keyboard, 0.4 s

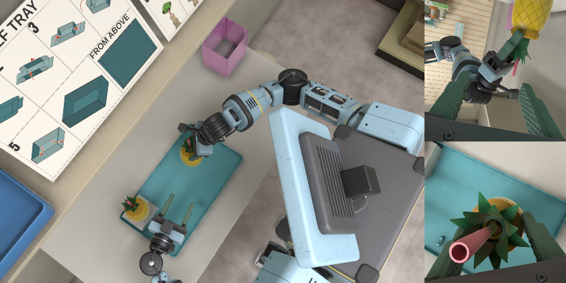R -92 1316 431, -43 90 -4, -8 0 100, 63. L -117 1256 233, 40 11 91, -91 -1 40, 59. Base. Camera 1495, -1 94 33, 100 2 0

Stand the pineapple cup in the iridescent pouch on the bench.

R> d22 r38 w83 e8 x6
